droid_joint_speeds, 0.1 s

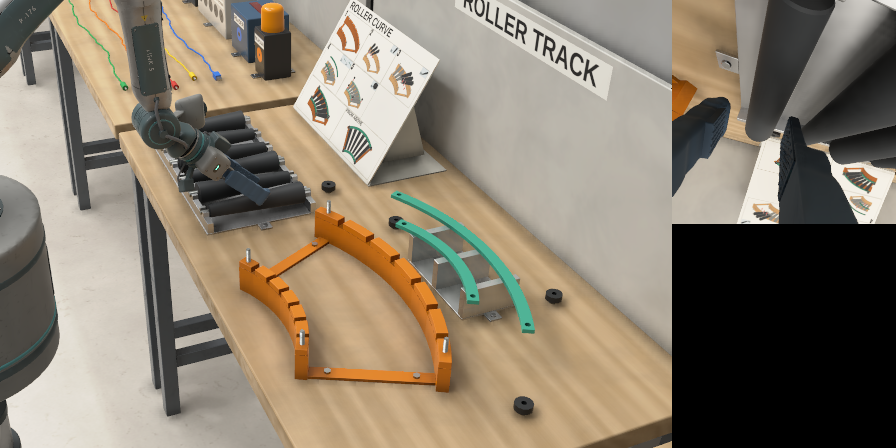R joints -4 50 126 19 -44 -2, 614 -10 910, 72 -17 -67, 23 97 0, 52. Torso joints 295. Base. Camera -338 -1369 1838, 56 64 -52, 77 -64 3

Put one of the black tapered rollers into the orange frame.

[0.04, 0.22, -0.08, -0.08, -0.13, 0.06, 0.42, 0.000, 0.000, 0.000, 0.00]
